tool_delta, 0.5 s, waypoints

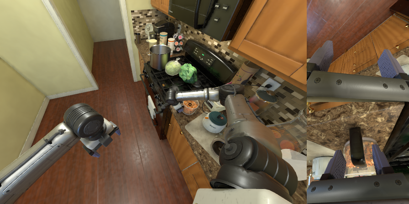R 205 670 500, 48 86 15, -30 0 96, 56. L -189 425 145, 0 100 0, 58 0 81, 94. Base. Head -54 50. Camera 1657, 0 77 64, 100 0 0

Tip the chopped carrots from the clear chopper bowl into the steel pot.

R500500528500500500500 B500500500
